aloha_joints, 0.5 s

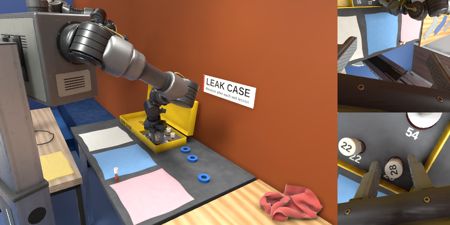R joints 59 21 -92 89 -56 -42 125, 524 -107 858, 32 11 -94, 31 -95 0, 44. L joints 117 40 -117 95 -44 48 131, 536 177 1256, -16 -63 -76, -47 -63 62, 110. Torso joints 890. Base. Camera -350 -877 1427, 74 59 -34, 63 -78 1
[2.046, 0.699, -2.039, 1.661, -0.765, 0.832, 2.292, 1.00, 1.025, 0.373, -1.604, 1.548, -0.984, -0.727, 2.179, 0.40, 0.890, 0.000, 0.000, 0.000]

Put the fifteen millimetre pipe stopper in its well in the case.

[2.046, 0.700, -2.039, 1.662, -0.765, 0.831, 2.293, 1.00, 1.076, 0.401, -1.558, 1.670, -1.131, -0.722, 2.284, 0.40, 0.890, 0.000, 0.000, 0.000]
